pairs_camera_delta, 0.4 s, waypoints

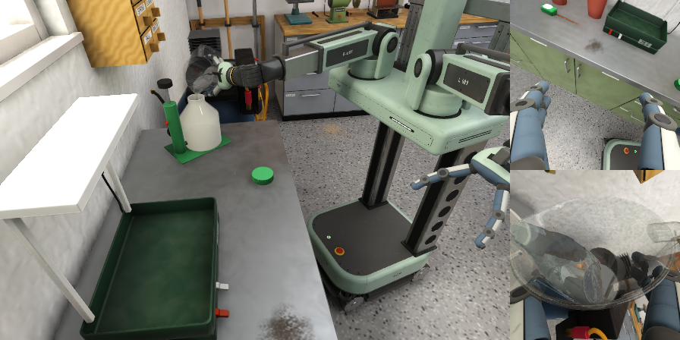R -175 -348 1116, -67 -23 71, 11 -97 -21, 109, tips 0 -67 146, 12 60 147, -12 58 147. L 373 77 582, -67 70 25, -44 -65 63, 126, tips 0 75 145, 12 -74 147, -12 -74 147. Camera 1537, -4 -79 -62

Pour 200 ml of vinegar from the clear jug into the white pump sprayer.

R: position x=+0 y=-2 z=-3 rotation rx=+2.2 ry=+0.4 rz=-0.7 grip=-15 thumb thumb_x=+0 thumb_y=+43 thumb_z=+1 index index_x=+0 index_y=-32 index_z=+0 middle middle_x=+0 middle_y=-33 middle_z=-1 | L: position x=+0 y=+0 z=+0
